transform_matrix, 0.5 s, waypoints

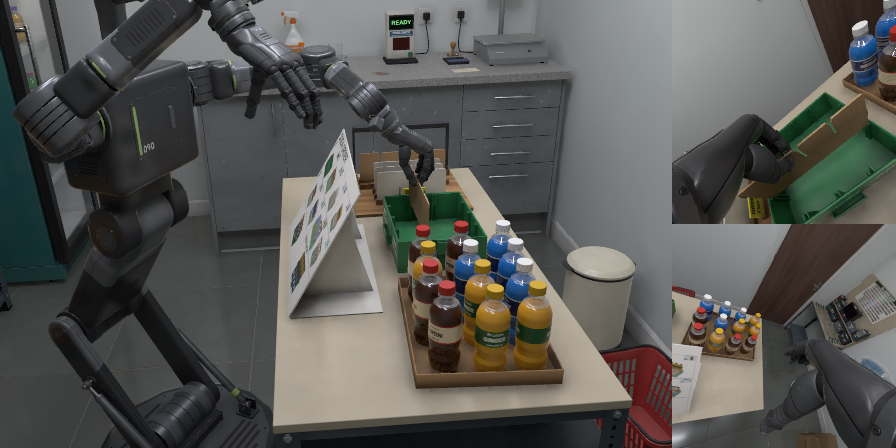R 553 -249 459, 0 0 -100, 100 0 0, 96, tips 15 -12 123, 21 106 124, 4 106 125, -13 107 122, -28 104 102. L 598 270 160, 6 0 -100, -93 -37 -6, 0, tips 16 -38 124, 21 -52 125, 4 -51 125, -13 -49 122, -27 -49 109. Base. Camera 1062 -1092 731, -41 81 -43, 90 43 -4
right matrix: 0.000 1.000 0.000 0.553 1.000 0.000 0.003 -0.249 0.003 0.000 -1.000 0.459; gripper: 0.096; thumb: 0.015 -0.012 0.123; index: 0.021 0.106 0.124; middle: 0.004 0.106 0.125; ring: -0.013 0.107 0.122; little: -0.028 0.104 0.102
left matrix: 0.371 -0.927 0.061 0.598 -0.929 -0.371 0.004 0.270 0.019 -0.058 -0.998 0.160; gripper: 0.000; thumb: 0.016 -0.038 0.124; index: 0.021 -0.052 0.125; middle: 0.004 -0.051 0.125; ring: -0.013 -0.049 0.122; little: -0.027 -0.049 0.109
base: 0.000 0.000 0.000

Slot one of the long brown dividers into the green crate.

right matrix: 0.000 1.000 0.000 0.553 1.000 0.000 0.004 -0.249 0.004 0.000 -1.000 0.459
left matrix: 0.371 -0.929 0.017 0.598 -0.929 -0.371 -0.005 0.271 0.011 -0.014 -1.000 0.134; thumb: 0.015 -0.051 0.119; index: 0.020 -0.041 0.120; middle: 0.004 -0.049 0.124; ring: -0.012 -0.048 0.121; little: -0.028 -0.050 0.109
